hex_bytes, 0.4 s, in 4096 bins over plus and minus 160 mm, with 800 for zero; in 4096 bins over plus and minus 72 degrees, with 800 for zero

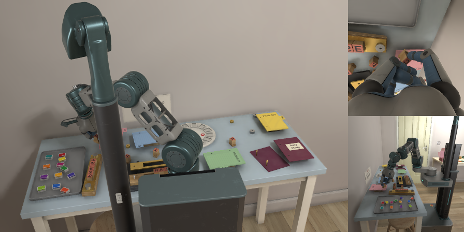R -371 825 1221, 4 93 37, 48 -35 81, 0, tips 0 23 128, 18 0 158, 0 -17 94, -18 0 159. Base. Camera 920, -2 52 86, 100 4 0

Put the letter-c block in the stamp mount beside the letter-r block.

2CC75E7047BB75D9C9FF2800800800800800800800800800800800800800800800
